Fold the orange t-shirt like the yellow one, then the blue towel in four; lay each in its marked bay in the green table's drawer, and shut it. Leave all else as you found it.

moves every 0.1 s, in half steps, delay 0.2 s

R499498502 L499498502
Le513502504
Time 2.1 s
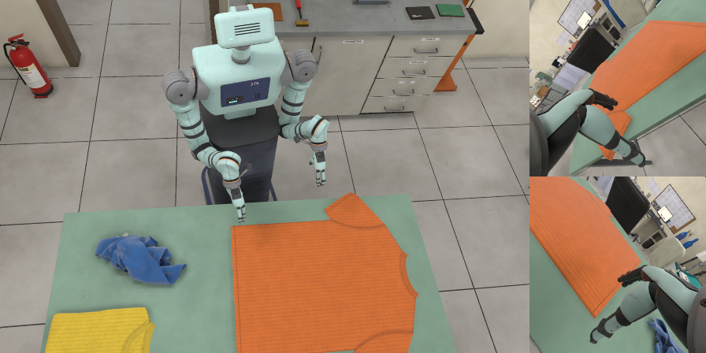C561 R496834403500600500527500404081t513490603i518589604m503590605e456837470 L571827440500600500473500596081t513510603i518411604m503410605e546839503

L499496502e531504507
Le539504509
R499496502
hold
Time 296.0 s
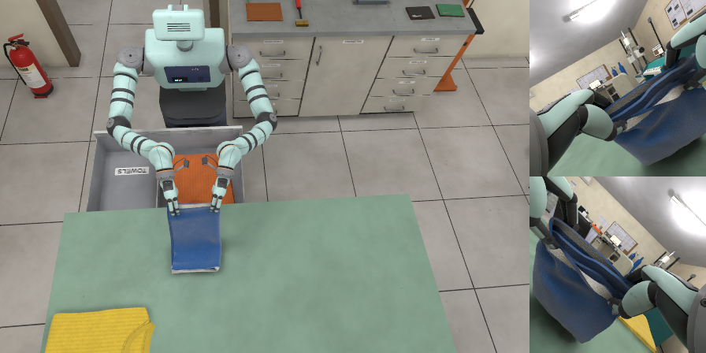C561 R441813392516588455514453413007t514535602i517555605m503554605e377810478 L473814396471582451490548587004t515463602i517447605m503447605e522816495

R496446504 L504446502
R496446504 L504446502
R496448504 L504448504
R496450506500500500500 L503450506t503471482
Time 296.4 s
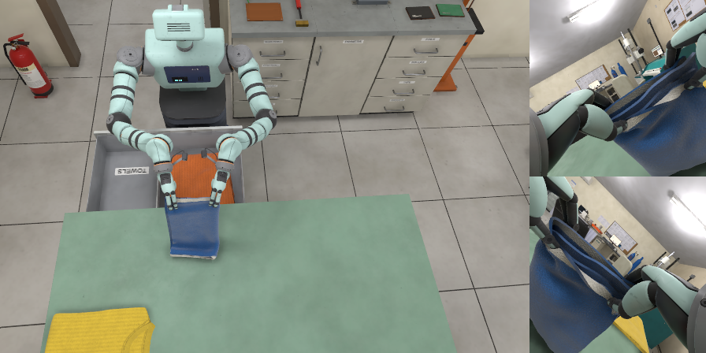C561 R441802392515589456515454412007t514535602i517555605m503554605e379803477 L473802396470583452490547588004t515463602i517447605m503447605e520809493

R495452508 L501452508502500498500
R495454508 L501454508m501513494
R493456507500502500500 L503456508
R495458508 L503458508
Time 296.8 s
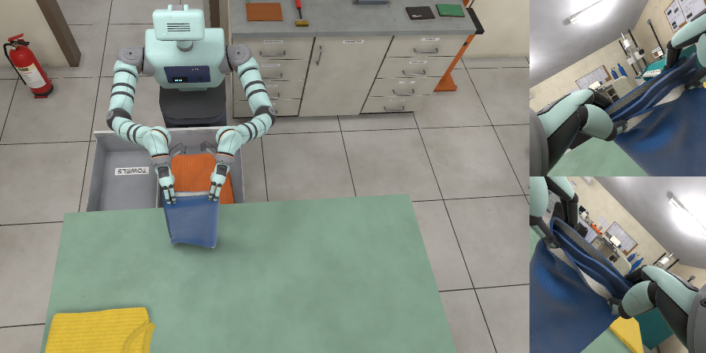C561 R441792393515589457515455412007t515535602i517555605m503554605e381797477 L473792396470583453490546588004t515463602i517447605m503447605e519803492

R495464508 L501462508
R495466508500500500500 L501466508
R495470508 L501470508
R495474508 L503474508502500500500
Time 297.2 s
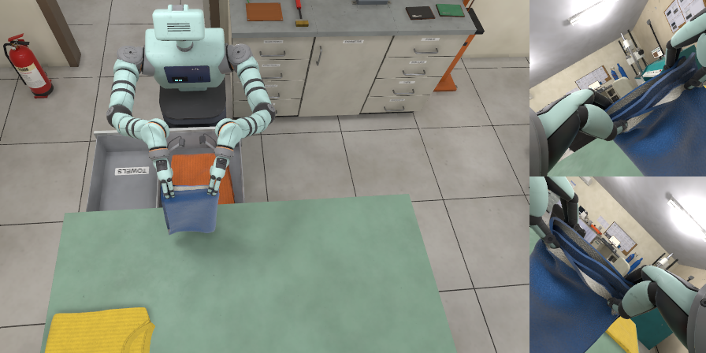C561 R441784394515589457515455412007t514535602i517555605m503554605e382792477 L473784397471583453491546588004t515463602i517447605m503447605e518798491

R496484506500502500500 L503484506
hold
L502496502
Rt504530482
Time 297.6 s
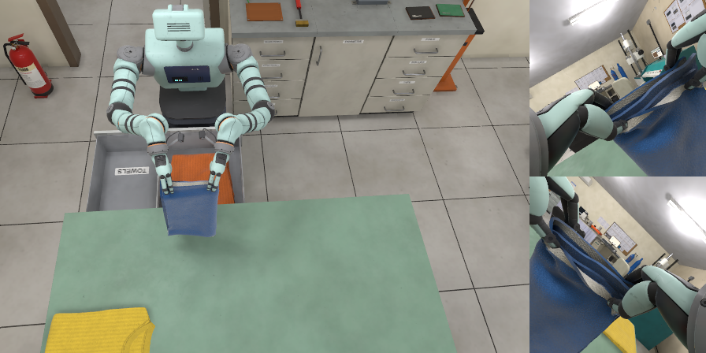C561 R441780395515589457515455412007t514535602i517555605m503554605e383790478 L473780398470584454491545589004t515463602i517447605m503447605e517796491

hold
hold
Ri499473488
hold
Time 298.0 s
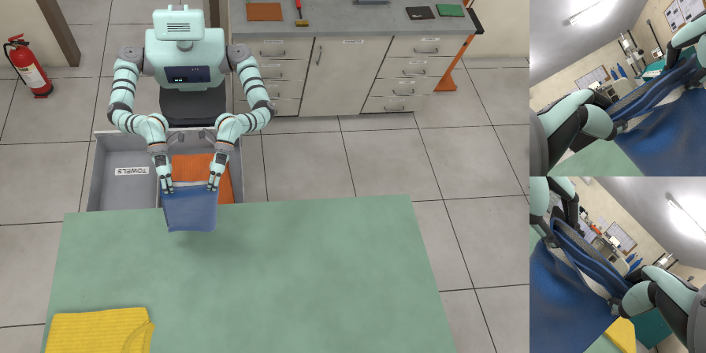C561 R441780395515589457515455412007t515535602i517555605m503554605e383790478 L473780398470584454491545589004t515463602i517447605m503447605e517796491

hold
Rt503531481m501486494
hold
hold
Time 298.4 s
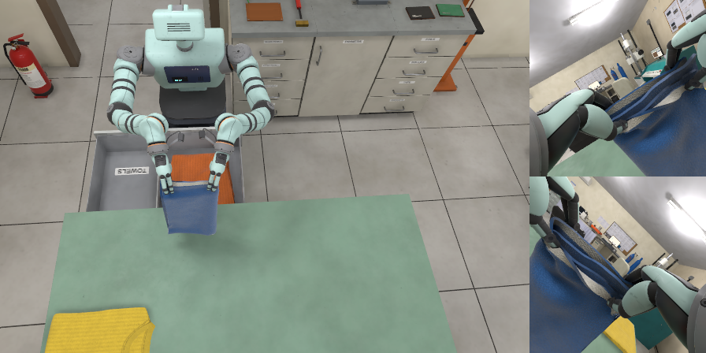C561 R441780395515589457515455412007t515535602i518554606m503554605e383790478 L473780398470584454491545589004t515463602i517447605m503447605e517796491

Ri498473487
hold
hold
R496496502500500500500
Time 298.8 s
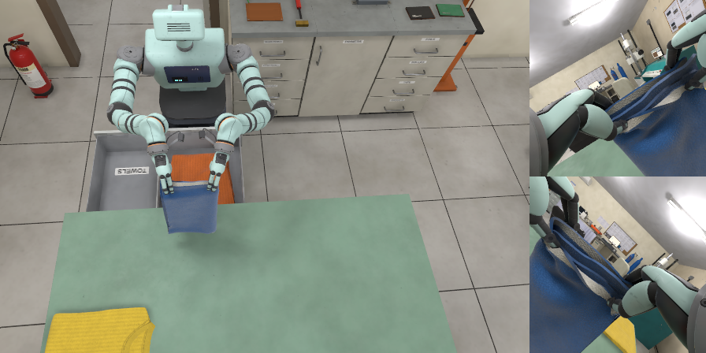C561 R441780395515589457515455412007t515535603i518554606m503554605e383790478 L473780398470584454491545589004t515463602i517447605m503447605e517796491

hold
hold
R496498504
hold
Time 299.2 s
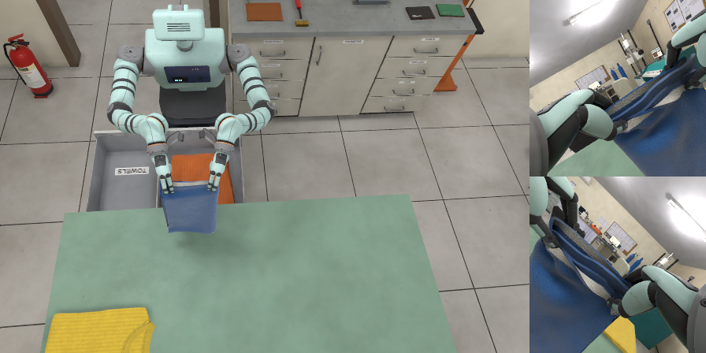C561 R441780395515589458515456412007t515535603i519554606m503554605e383790478 L473780398470584454491545589004t515463602i517447605m503447605e517796491

hold
hold
hold
hold
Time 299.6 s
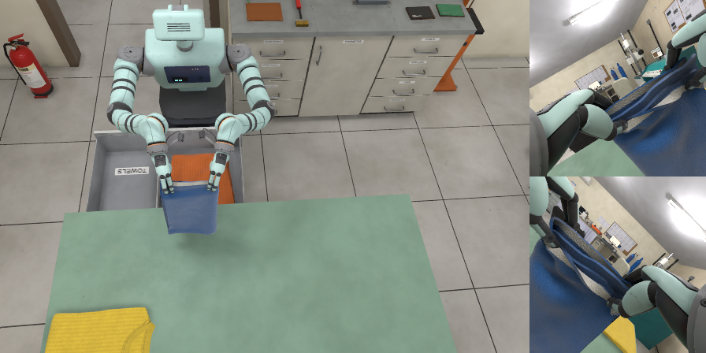C561 R441780395515589458515456412007t515534603i519554606m503554605e383790478 L473780398470584454491545589004t515463602i517447605m503447605e517796491

hold
hold
hold
hold
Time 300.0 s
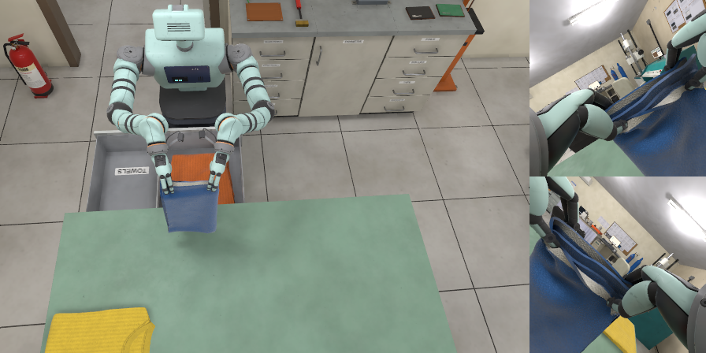C561 R441780395515589458515456412007t515534603i519554606m503554605e383790478 L473780398470584454491545589004t515463602i517447605m503447605e517796491

hold
hold
hold
hold
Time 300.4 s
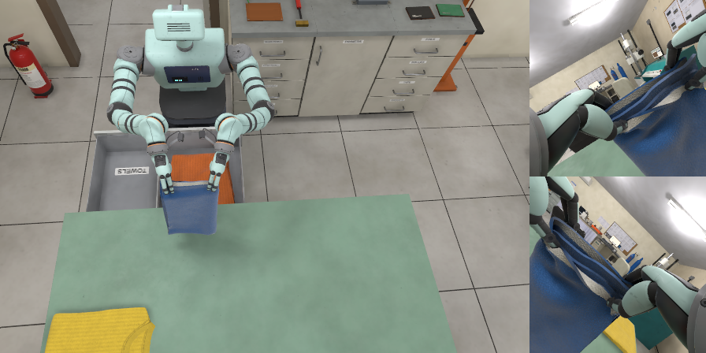C561 R441780395515589458515456412007t515534603i519554606m503554605e383790478 L473780398470584454491545589004t515463602i517447605m503447605e517796491

hold
hold
hold
hold
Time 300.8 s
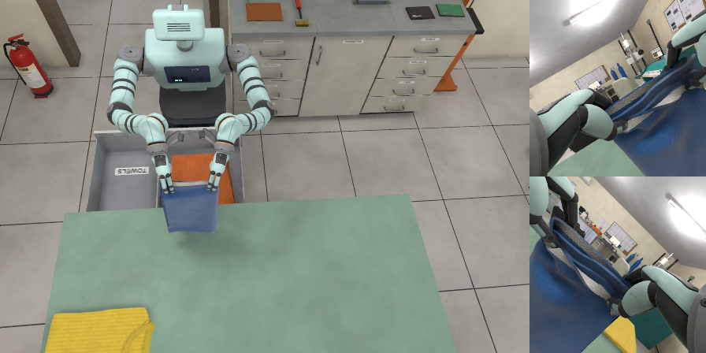C561 R441780395515589458515456412007t515534603i519554606m503554605e383790478 L473780398470584454491545589004t515463602i517447605m503447605e517796491

hold
B500499500
B499493500
B496482500
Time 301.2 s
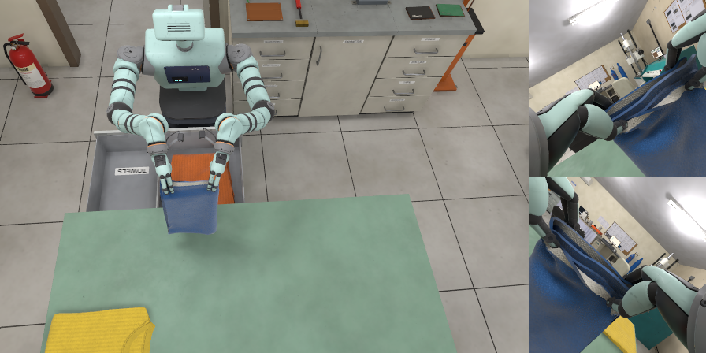C561 R441780395515589458515456412007t515534603i519554606m503554605e383790478 L473780398470584454491545589004t515463602i517447605m503447605e517796491

B494471500
B492462500
B491453500
B489446500
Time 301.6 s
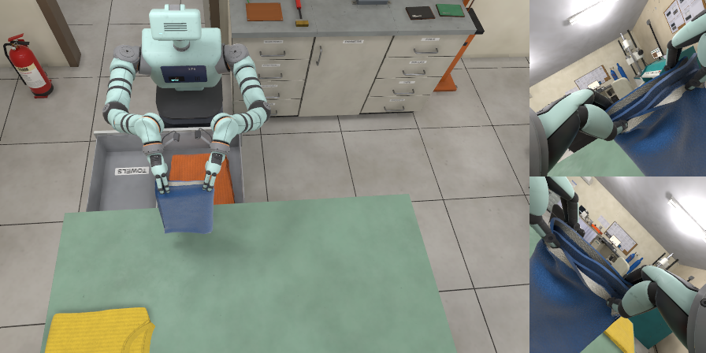C561 R432780396515589458515456412007t515534603i519554606m503554605e370790479 L464780399470584454490545589004t515463602i517447605m503447605e504796492

B488441500
B488438500
B488438500
B487439500
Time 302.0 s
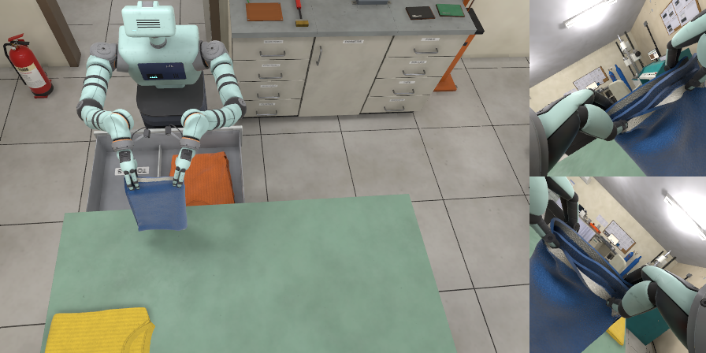C561 R406780399515589458515456412007t515534603i519554606m503554605e345790482 L438780402470584454491545589004t515463602i517447605m503447605e479796495

B488441500
B489446500
B491453500
B493462500
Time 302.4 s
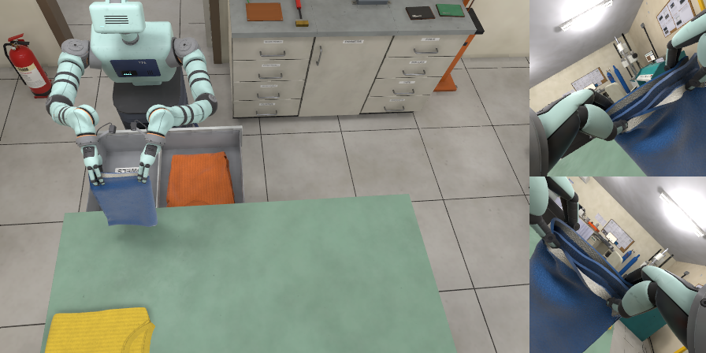C561 R378780402515589458515455412007t515534603i519554606m503554605e318790485 L410780405470584454491545589004t515463602i517447605m503447605e452796498

B494471500
B496482500
hold
hold
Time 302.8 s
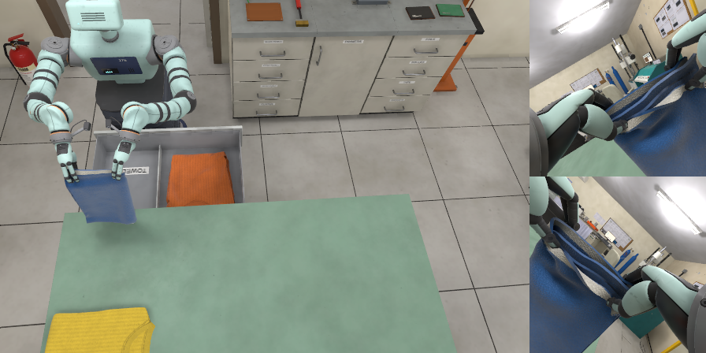C561 R362780403515589458515456412007t515534603i519554606m503554605e305790486 L394780407471584454491545589004t515463602i517447605m503447605e439796500

hold
hold
hold
hold
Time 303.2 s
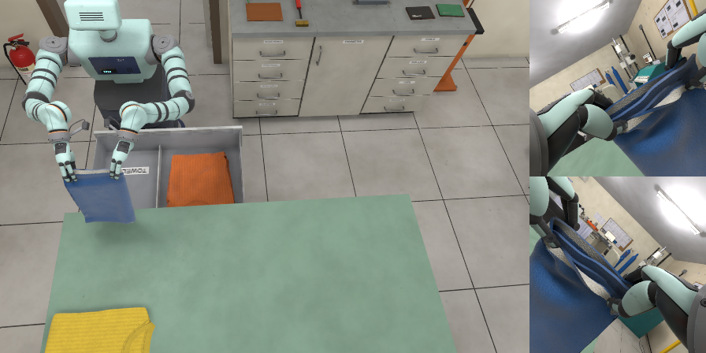C561 R363780404515589458515456412007t515534603i519554606m503554605e305790486 L395780407470584454490545589004t515463602i517447605m503447605e439796500

hold
hold
hold
R500496504 L500496504
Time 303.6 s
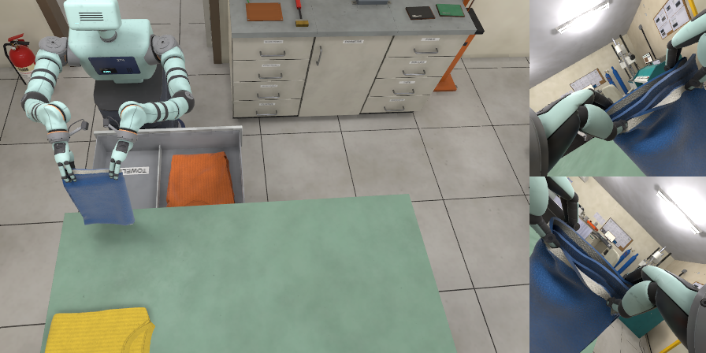C561 R362780404515589458515455412007t515534603i519554606m503554605e305790486 L394780407470584454491545589004t515463602i517447605m503447605e439796500

hold
hold
hold
hold
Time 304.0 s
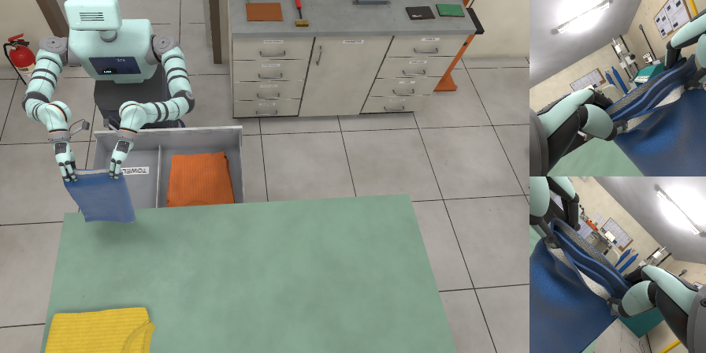C561 R362780404515589458515456412007t515534603i519554606m503554605e305790486 L394780407470584454490545589004t515463602i517447605m503447605e438796500

hold
hold
hold
hold
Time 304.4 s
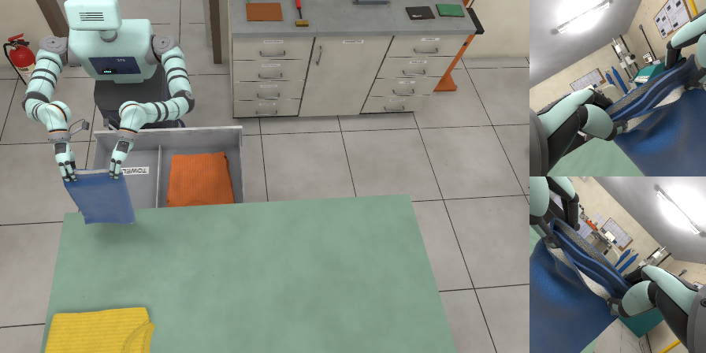C561 R362780404515589458515456412007t515534603i519554606m503554605e305790486 L394780407470584454490545589004t515463602i517447605m503447605e438796500

hold
hold
hold
hold
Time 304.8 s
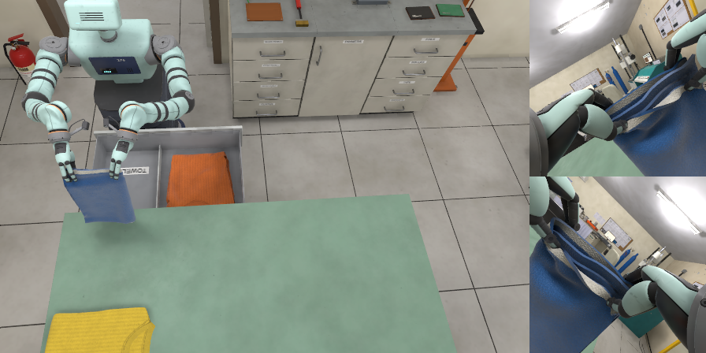C561 R362780404515589458515456412007t515534603i519554606m503554605e305790486 L394780407470584454490545589004t515463602i517447605m503447605e438796500

hold
hold
hold
hold
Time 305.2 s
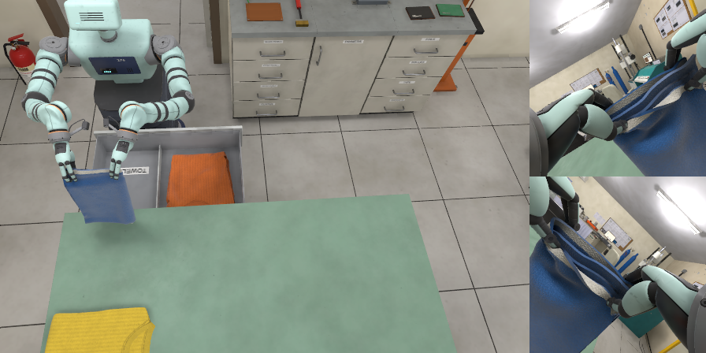C561 R362780404515589458515456412007t515534603i519554606m503554605e305790486 L394780407470584454490545589004t515463602i517447605m503447605e438796500

R495498514 L499498514
R494498524 L496498524
R493496530 L493498530
R493498532 L495498532
R493498534502500500500 L495496534
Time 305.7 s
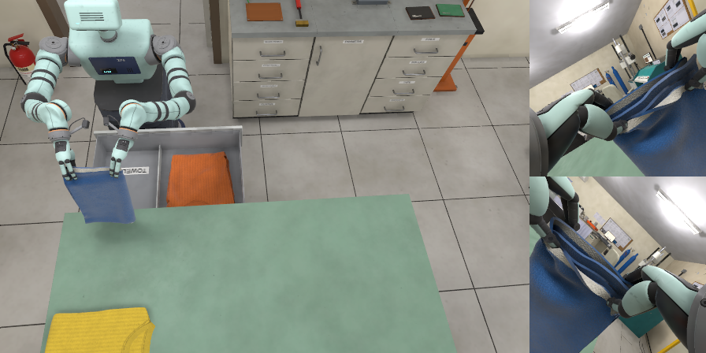C561 R362780407515589457515455412007t515534603i519554606m503554605e302792486 L394780410470584454490545589004t515463602i517447605m503447605e441797500

R493498536 L493498534
R493498538 L493500536502500500500
R493500538 L493498538
R493500540 L493498540
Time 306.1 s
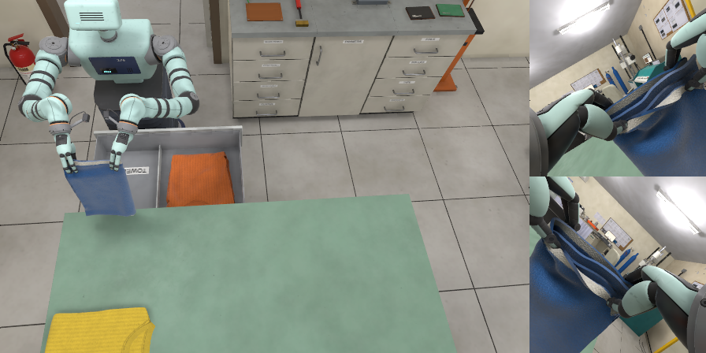C561 R361780414515589458515456412007t515534603i519554606m503553605e299795486 L392780417471584454490545589004t515463602i517447605m503447605e444800502

R492498542502500500500 L492500542
R492500542 L492500542
R492502542 L492502542502500500500
R492504544 L492504544
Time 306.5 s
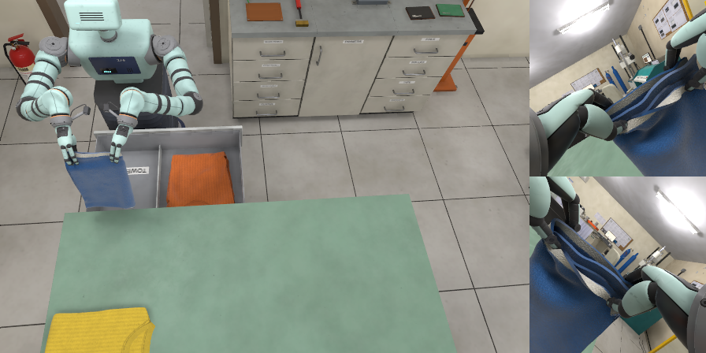C561 R359781422515590458515456411007t515534603i519554606m503553605e296798486 L391781425470584454490545589004t515463602i517447605m503447605e447801503

R492508547502500500500 L490508545502502500500
R492514549504500500500 L492516549
R492522549t503532480 L492522549504500498500
R492528542 L492528542
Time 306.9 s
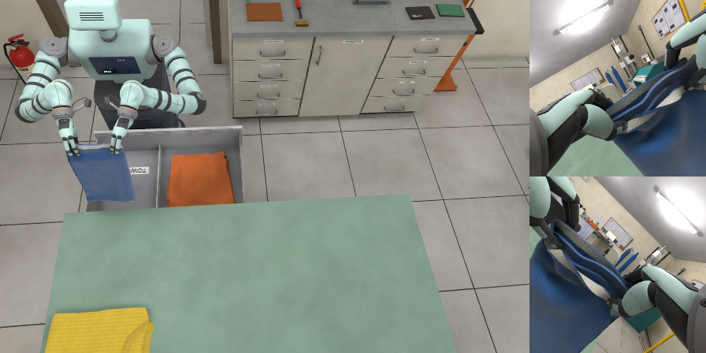C561 R358783432515590459515457411007t515534603i519554606m503553605e292802486 L389783434470584455490544589004t515463602i517447605m503447605e451804505

R493534530 L493532530502502500500
R495538516504500502500 L495536516502502500500
R498540506 L498540504
R498544500 L498546500
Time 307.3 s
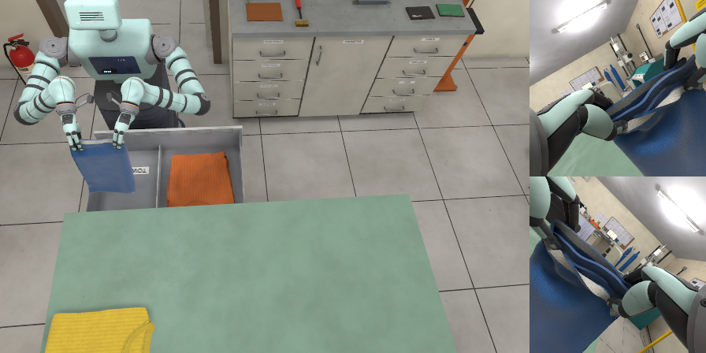C561 R356790439515590460515458411007t515534603i519554606m503553605e289808487 L388790442470585456491543590004t515463602i517447605m503447605e454809507

R498548500502500500500 L498548500502500500500
R498548500 L498548498504502500500
R498546496502500500500 L498546496
R501542492 L501540492
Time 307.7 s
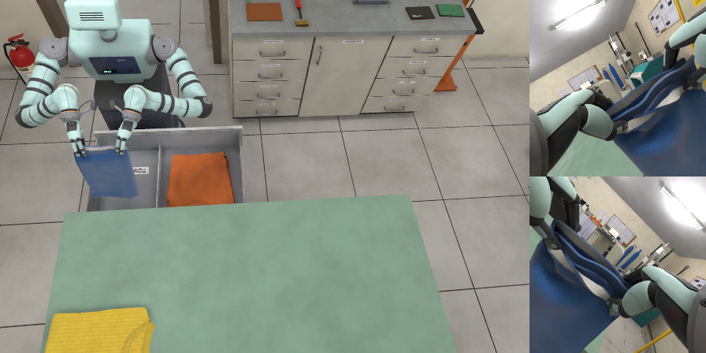C561 R356801439514591461515459410007t515534603i519554606m503553605e286815489 L387802442470585458491542590004t515463602i517447605m503447605e455816509

R501538488 L501538488
R500534480 L502534480
R500532474502500500500 L502532474502500498500
R502530472e498504502 L503530470
